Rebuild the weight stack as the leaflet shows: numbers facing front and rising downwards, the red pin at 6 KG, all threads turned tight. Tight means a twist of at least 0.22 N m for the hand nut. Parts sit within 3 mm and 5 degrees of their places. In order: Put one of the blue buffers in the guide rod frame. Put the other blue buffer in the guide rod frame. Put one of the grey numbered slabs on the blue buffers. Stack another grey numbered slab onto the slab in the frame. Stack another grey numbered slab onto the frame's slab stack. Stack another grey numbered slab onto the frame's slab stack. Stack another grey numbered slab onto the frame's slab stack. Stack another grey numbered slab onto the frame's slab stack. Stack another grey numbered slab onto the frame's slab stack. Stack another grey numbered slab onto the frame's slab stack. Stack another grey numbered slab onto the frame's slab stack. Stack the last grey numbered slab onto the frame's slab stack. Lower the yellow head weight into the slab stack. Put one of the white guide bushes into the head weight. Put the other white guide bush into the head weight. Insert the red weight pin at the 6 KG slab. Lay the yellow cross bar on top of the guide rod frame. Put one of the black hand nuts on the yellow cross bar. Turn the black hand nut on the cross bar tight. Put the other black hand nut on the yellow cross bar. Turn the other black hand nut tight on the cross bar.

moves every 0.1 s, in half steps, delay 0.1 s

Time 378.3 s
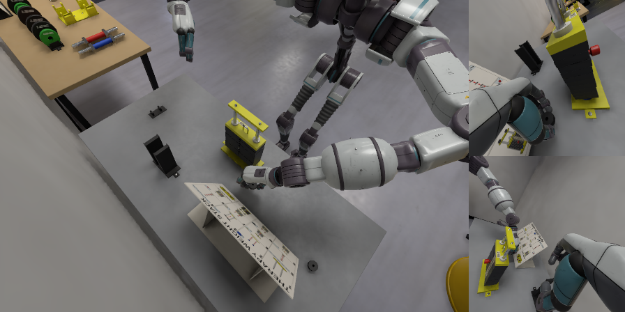C560 R464622418504595469512469406027t524526634i525591635m509555593e474612566 L524702334500600500597500474026t521466653i534419655m509421654e651601328

hold
L495472504
L489442505
L480412512t502487497i499507498e497454505
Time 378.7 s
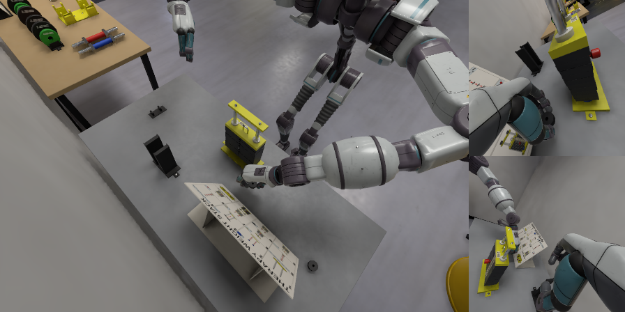C560 R464622418504595469512469406027t524526634i525591635m509555593e474612566 L523698334500600500597500474026t521466653i534419655m509421654e651600328

L477398521e494440508
L470384527e491440511
L471384531502502499500e491444511
L474386534502508499500e491450511
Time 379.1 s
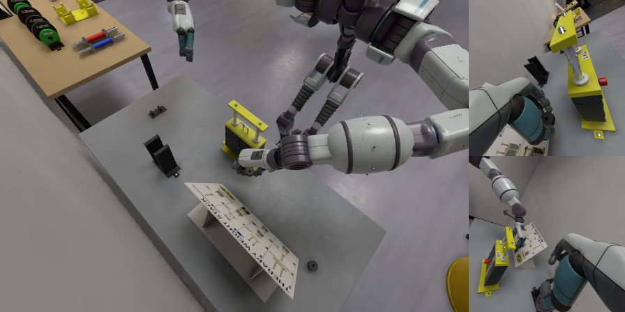C560 R464622419504595469512469406027t524526634i525591635m509555593e474612566 L518675339499600500597501474026t521466653i534419655m509421654e651589329

L477384538500512500500t502486497i499508498m499505498e489454511
L483384542499516498500m499506498e491460511
L491388548499518498500t502485496e489462511
L503392555502520499500e501464510
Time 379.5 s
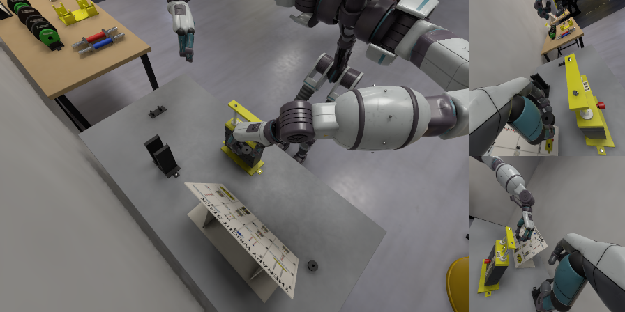C560 R464622418504595469512469406027t524526634i525591635m509555593e474612566 L514651347500600499594500465025t521466653i534419655m508421654e649579332

L517404562502522499500e510472507
L535430559502518499500e524476506
L548462553502514499500e536484502
L548494536
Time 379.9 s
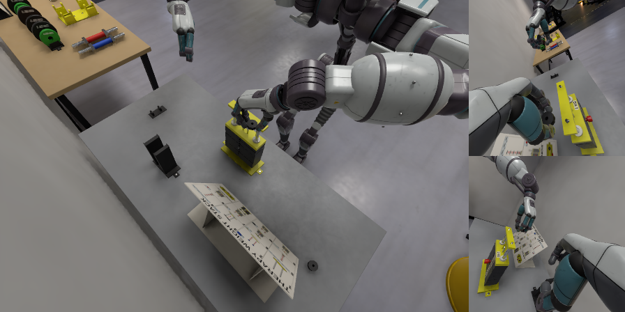C560 R464622419504595469512469406027t524526634i525591635m509555593e474612566 L519633360500600499588500452025t521466653i534418655m508421654e651572334

L538514523
L519518509
hold
hold
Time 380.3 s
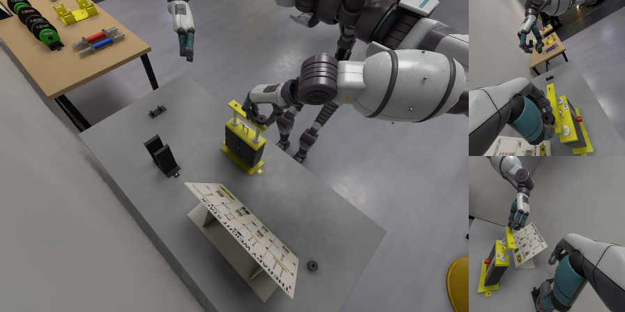C560 R465622418504595469512469406027t524526634i525591635m509555593e474612566 L525634365499600500587500450025t521466653i534418655m508421654e658572333

hold
hold
hold
L501506504
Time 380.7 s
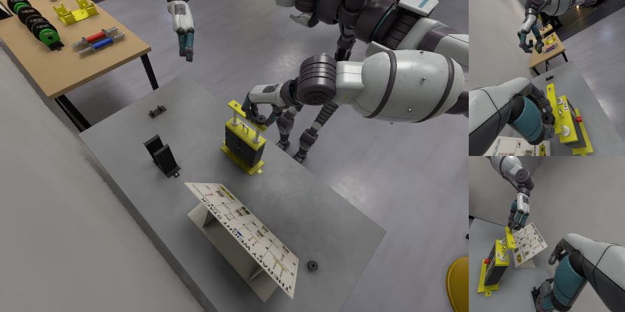C560 R464622419504595469512469406027t524526634i525591635m509555593e474612566 L525634365500600500587500450025t521466653i534418655m508421654e658572333

L500512506i499509497
L499514504
L501512502500506500500
L500508500500534500500e481526493
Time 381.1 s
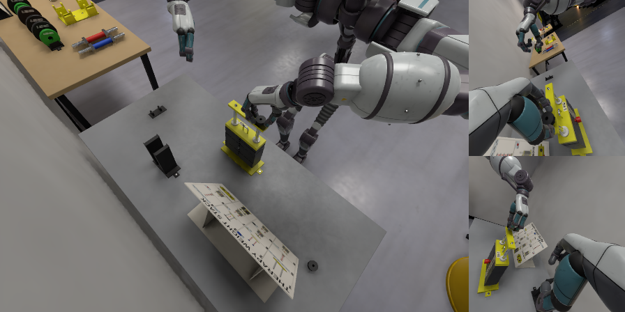C560 R464622418504595469512469406027t524526634i525591635m509555593e474612566 L525636366500600500587500450025t521466653i534419654m508421654e657573333

L501504502500564500500e454544490
L501504502501584498500
L498504501501596498500e410550498
L499498502502580499500
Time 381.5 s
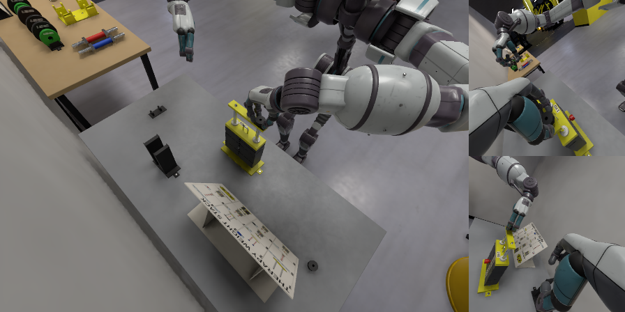C560 R464622418504595469512469406027t524526634i525591635m509555593e474612566 L525637365499600500553500415025t521465653i534419654m508421654e649581331

L501490502499542498500
L502488501499512498500
L502488501
hold
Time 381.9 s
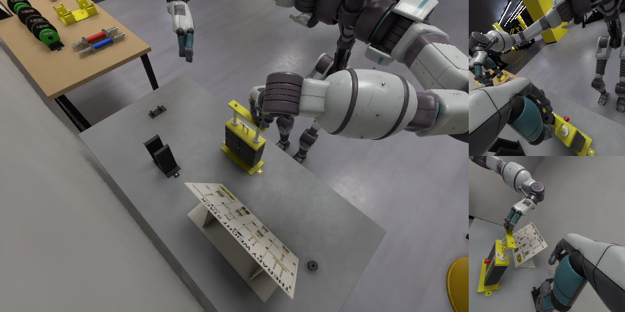C560 R464622418504595469512469406027t524526634i525591635m509555593e474612566 L525637365499600500528500404025t522466653i535419654m508421654e639585332

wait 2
L501496502
L502500501t500490498i498507499m501504499
L502500501t500496500i499502500m500501500
Lt500501500i500499500m500499500
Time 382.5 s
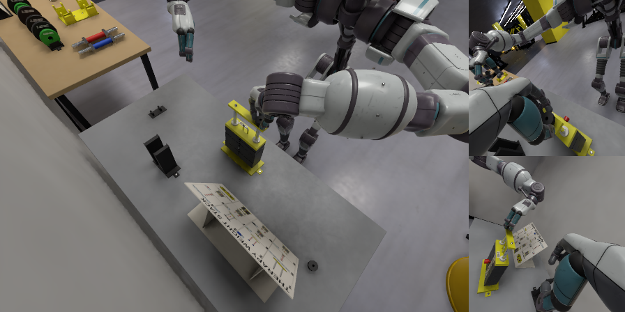C560 R464622418504595469512469406027t524526634i525591635m509555593e474612566 L525637365500600500528500404025t522466653i534419654m508421654e639585332

hold
Li500499500m500499500
Lt501500500i500499500m500499500
Lt501503500i500497500m500497500
Lt501507500i500493500m500490500
Lt500510500i500490500m501486500
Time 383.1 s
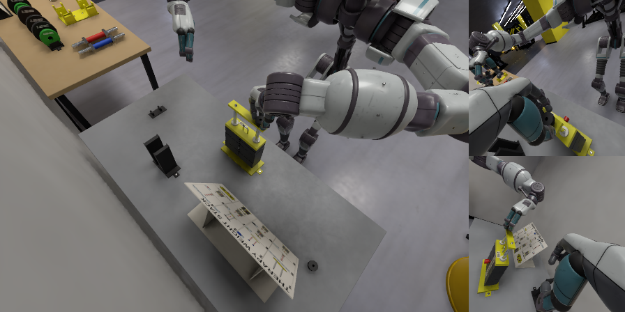C560 R464622418504595469512469406027t524526634i525591635m509555593e474612566 L525637366500600500528500404032t522469653i534415655m508418655e639585332

Lt500510500i499489500m501487500
Li499493500m501493500
Lt500503500
hold
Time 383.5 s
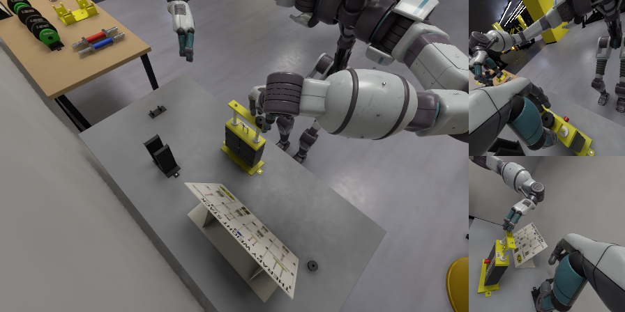C560 R464622418504595469512469406027t524526634i525591635m509555593e474612566 L525637366500600500528500404056t522480653i534404655m509403655e639585332

hold
L500500500500492500500e506492500
L500502500500456500500e545476498
L502500499498420501500
L504498499498408501500e584456501
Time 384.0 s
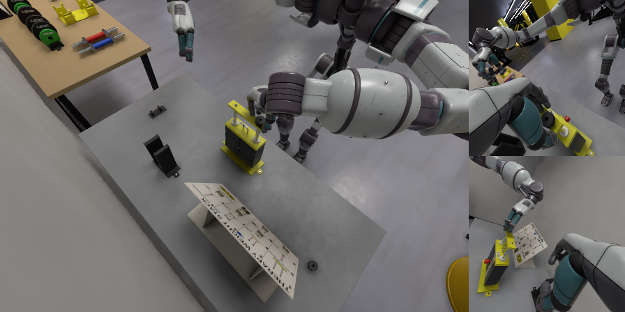C560 R464622418504595469512469406027t524526634i525591635m509555593e474612566 L525637366500600500541500409056t522480653i533404655m509403655e642583331

L504496501501412502500
L502498501501420502500e559434517
L500498500499430502500
L498498501499436502500
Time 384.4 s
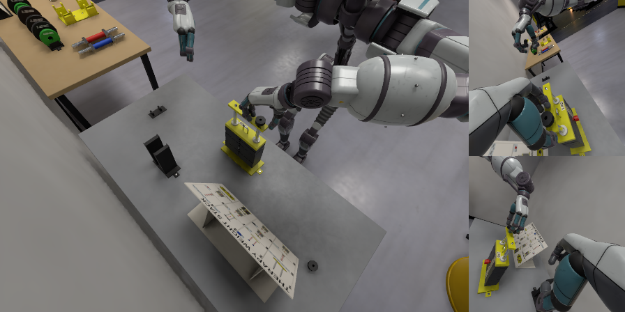C560 R465622418504595469512469406027t524526634i525591635m509555593e474612566 L526637365501600500587499451056t522480653i533404655m509403655e657572333

L501500502499436502500e514416536
L502498501499438502500
L502496501499442502500e497444528
L500500500498442501500e492484508
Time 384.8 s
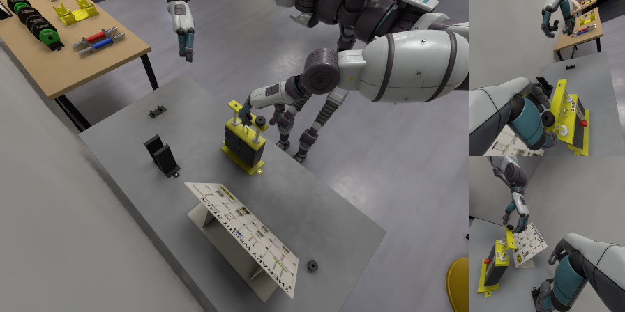C560 R464622418504595469512469406027t524526634i525591635m509555593e474612566 L526637366500600501600500497056t522480653i533404655m509403655e660555340

L489500497496456501500e484512494
L473498493e475534484
L469496480498496501500e480542481
L480500464e492546479
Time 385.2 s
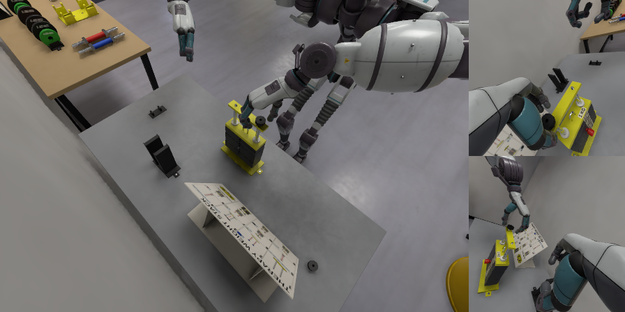C560 R465622419504595469512469406027t524526634i525591635m509555593e474612566 L523636365500600500597500526056t522480653i533404655m509403655e657556340

L479500462e489538484
L465502470t498494500e473520493
L454502490t499492499e459504501
L452502514t502491499e454494507
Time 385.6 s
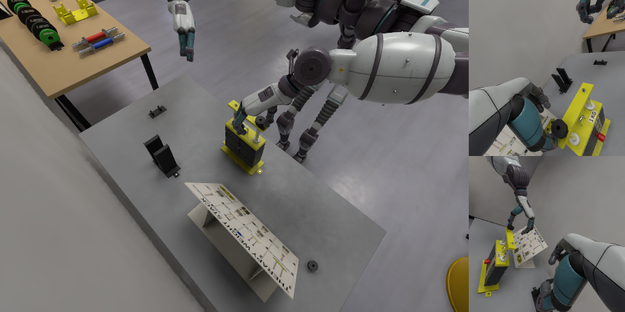C560 R465621418504595469512469406027t524526634i525591635m509555593e474612566 L518636358500600500596500526062t520486653i533404655m509403655e653564336

L464502535t504492500
L485500550t508495500
L510500551t509501501
L534500540t508506501
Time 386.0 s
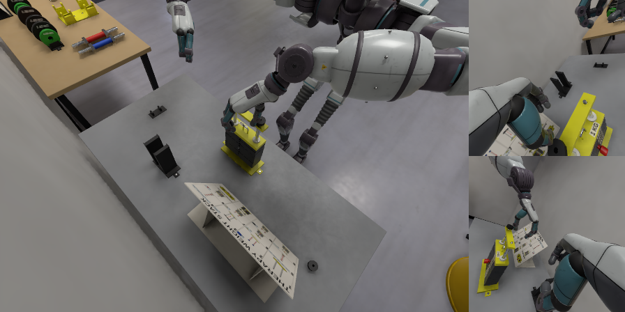C560 R464622418504595469512469406027t524526634i525591635m509555593e474612566 L510636363500600500597500526048t517472652i533404655m509403655e646562338

L547502518t504509501e535490500
L550502492t500510501
L538502473t497508501
L521502457t494506501
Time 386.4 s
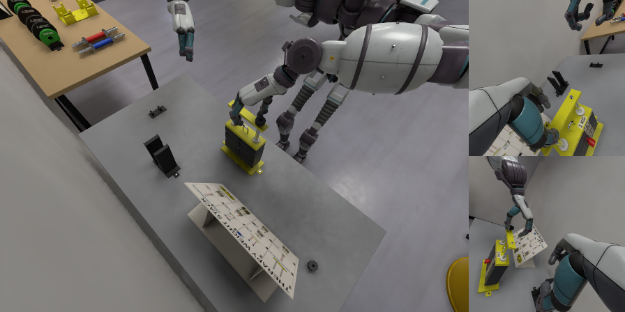C560 R465622419504595469512469406027t524526634i525591635m509555593e474612566 L518636368499600499596501526053t528477653i533404655m509403655e652561338

L499502452t493503500
L478502458t493499500
L462500475t494495499e469500502
L451500497t497493500e454494507
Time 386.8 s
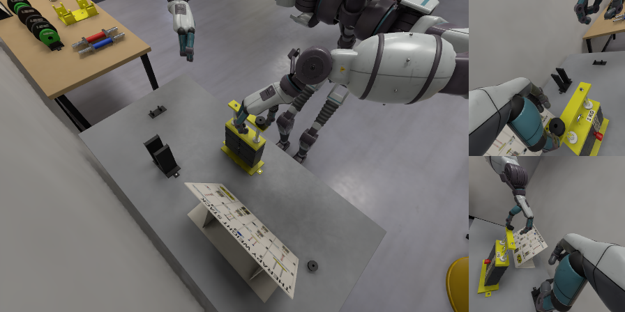C560 R465622418504595469512469406027t524526634i525591635m509555593e474612566 L520637359500600500596500526064t522488654i533404655m509403655e655564336

L455500519t500491500e455490509
L469500538t504491500e461486511
L491500548t509494500
L515502552t511500501
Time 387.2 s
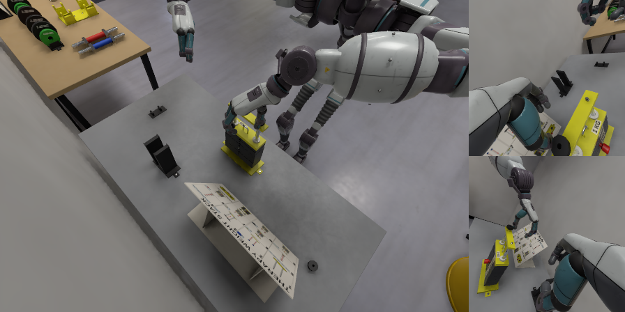C560 R464622418504595469512469406027t524526634i525591635m509555593e474612566 L511637361500600500597500526053t512477652i533404655m509403655e647563338

L536502538t510507501
L550502515t506511501
L549502488t502512501e546504493
L539504468t497510501e544504494
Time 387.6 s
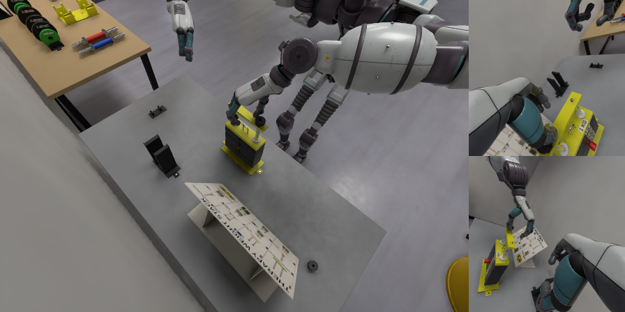C560 R464622419504595469512469406027t524526634i525591635m509555593e474612566 L516636369500600499597500526050t527474653i533404655m509403655e649562338

L519502455t495508501
L495502452t493503500
L473502462t493499500
L459502480t495496499
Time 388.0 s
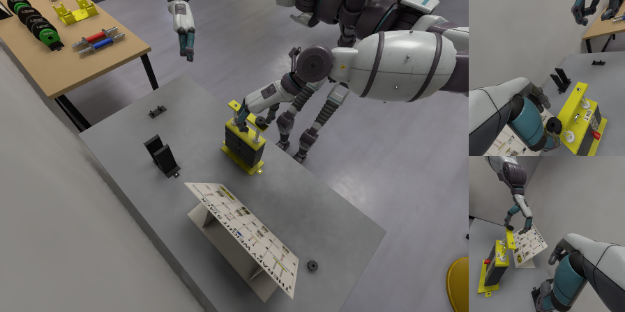C560 R465622418504595469512469406027t524526634i525591635m509555593e474612566 L521637361499600500596501526063t524487654i533404655m509403655e656563336

L455502502t497493499e457490508
L458500522t501491500
L472498541t505491500
L494500554t510493501
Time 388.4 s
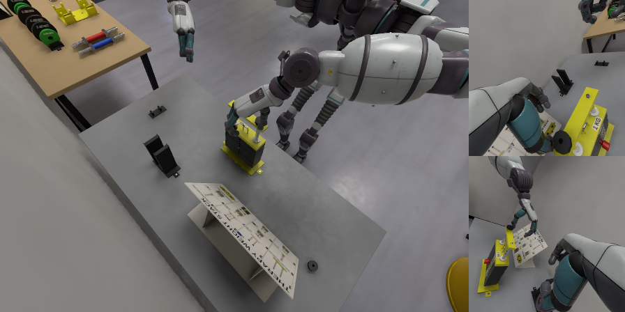C560 R465622418504595469512469406027t524526634i525591635m509555593e474612566 L512637359500600500597500526060t512484652i533404655m509403655e648563337

L518502551t512500501
L539502537t511508502
L551502511t506511502e541496497
L550502484t501511501e548502495
